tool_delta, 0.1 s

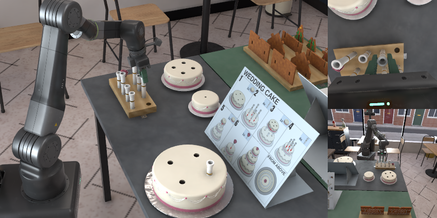R -78 1008 1573, 16 99 6, 38 0 -92, 24. Base. Camera 1913, 0 60 80, 100 0 0

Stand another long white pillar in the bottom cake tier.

R503503479500500500494
